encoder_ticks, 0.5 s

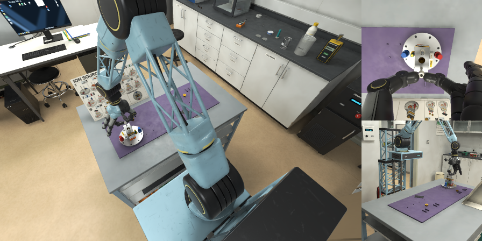R joints 1 37 12 112 -14 32 -66, 663 87 134, 0 0 -100, 6 100 0, 8, tips 0 -18 158, 30 107 170, 0 13 160, -30 113 166. Torso joints 629. Base. Camera 0 160 913, 49 -36 -80, -59 -81 0
2063,2473,2184,3323,1890,2412,1295,8,0,-18,158,30,107,170,0,13,160,-30,113,166,629,0,0,2048

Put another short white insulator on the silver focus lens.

2057,2495,2176,3323,1883,2389,1301,0,0,-16,157,30,107,170,0,10,158,-30,115,165,629,0,0,2048
